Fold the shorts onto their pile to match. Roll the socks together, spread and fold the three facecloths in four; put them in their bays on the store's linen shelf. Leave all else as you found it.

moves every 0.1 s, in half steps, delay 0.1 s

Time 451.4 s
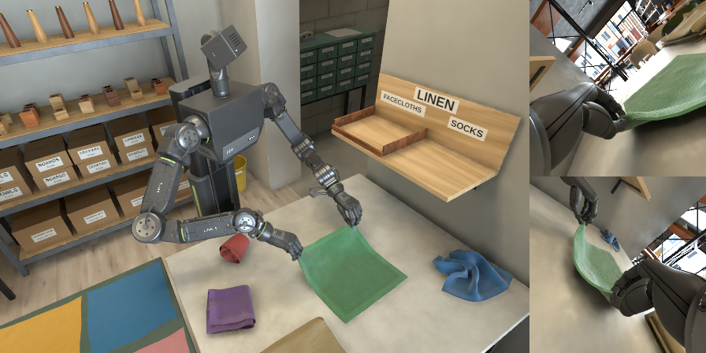C536 R508706423529595492592470476001t513537601i517549604m503551604r489549602l477550592e398670425 L561706452522590463455543578002t514465603i518450605m503450605r489454602l477453592e532689561

R465530537501502506500 L467532538502512502500
R465530537503502507500 L467532538502512502500
R466532535503502507500 L467530538503512503500
R466530535503502507500 L467530538503512503500
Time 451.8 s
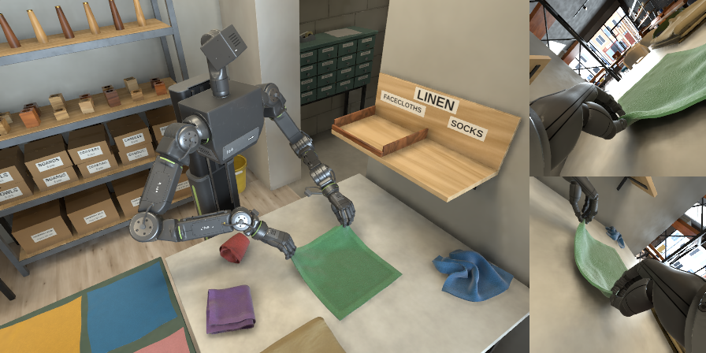C536 R503710428526596493593473475001t513537601i517549604m503551604r489549602l477550592e395671428 L557710457519591462459542581002t514465603i518450605m503450604r489454602l477453592e531690567

R464532535503502507500 L467530538506514501500
R464530535503502507500 L468530536509516504500
R462530535502502509500 L466528535513518505500
R462530535502504509500 L466530534515520505500
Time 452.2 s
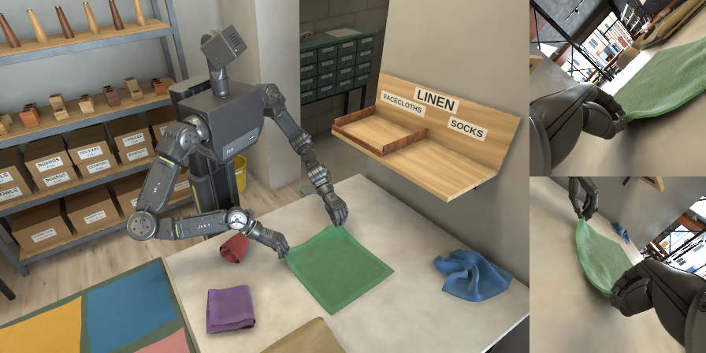C536 R496716434522597494594477473001t513537601i517549604m503551604r489549602l477550592e390672432 L551716463514592464466538586002t514465603i518450605m503450604r489454602l477453592e532688575

R462530533502504509500m500499500 L466528534517520506500
R467524528502504509500 L471524529515518505500
R475518521 L477516522511514505500
R485510513501502504500r500499500 L487510513
